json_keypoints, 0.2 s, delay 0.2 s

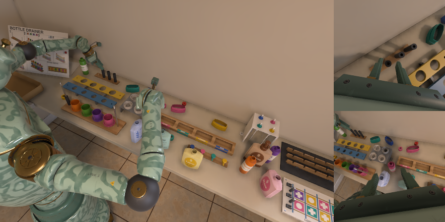R 508 -251 287, 45 46 -77, 71 -70 0, 61. L 669 366 105, 39 -23 -89, -50 -87 0, 36. Base. Camera 80 -655 902, 55 39 -74, 65 -76 8
{"right": {"points": [453.7, -305.8, 379.3, 479.2, -222.4, 287.4, 537.1, -279.8, 287.5]}, "left": {"points": [622.8, 393.4, 211.9, 655.3, 342.1, 104.7, 683.3, 390.4, 104.6]}, "base": [0.0, 0.0, 0.000]}

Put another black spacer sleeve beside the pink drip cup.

{"right": {"points": [453.7, -305.7, 379.4, 479.2, -222.2, 287.5, 537.1, -279.6, 287.5]}, "left": {"points": [623.6, 393.5, 175.9, 656.4, 342.2, 68.7, 684.4, 390.6, 68.7]}, "base": [0.0, -0.1, 0.000]}
